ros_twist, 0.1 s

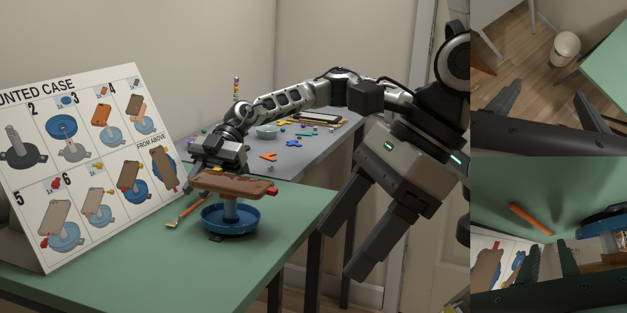R 533 -187 842, 45 73 -52, -85 53 0, 28. L 370 351 1000, 53 5 -85, 9 -100 0, 82. Base. Camera 504 858 1265, -4 -95 -32, -100 4 2

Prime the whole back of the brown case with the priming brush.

right_twist: {linear: {x: 0.036, y: 0.057, z: -0.046}, angular: {x: 0.02, y: -0.04, z: 0.04}}
right_gripper: {position: 0.028}
left_twist: {linear: {x: 0.000, y: 0.000, z: 0.000}, angular: {x: 0.00, y: 0.00, z: 0.00}}
left_gripper: {position: 0.082}
cmd_vel: {linear: {x: 0.000, y: 0.000}, angular: {z: 0.00}}
